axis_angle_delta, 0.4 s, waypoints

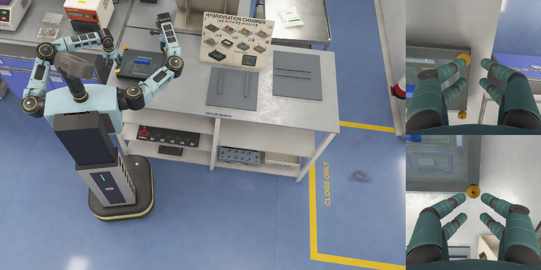R 557 -414 116, 0 0 -100, 97 -23 0, 22, tips 19 -19 131, 19 19 131, -19 19 131, -19 -19 131. L 458 -98 112, -1 1 -100, 18 98 1, 21, tips 19 19 131, 19 -19 131, -19 -19 131, -19 19 131. Base. Camera -905 -412 1660, 48 -8 -88, -12 -99 3

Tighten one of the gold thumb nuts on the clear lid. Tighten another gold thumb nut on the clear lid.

right position: -0.1 -0.6 -0.6; rotation: 0.03 0.02 1.00 2.5; thumb: 0.0 0.0 0.0; index: 0.0 0.0 0.0; middle: 0.0 0.0 0.0; ring: 0.0 0.0 0.0
left position: 0.5 -1.9 -0.2; rotation: -0.17 -0.06 0.98 4.9; gripper: 2.1; thumb: 0.0 0.0 0.0; index: 0.0 0.0 0.0; middle: 0.0 0.0 0.0; ring: 0.0 0.0 0.0
base: -0.1 0.0 0.0
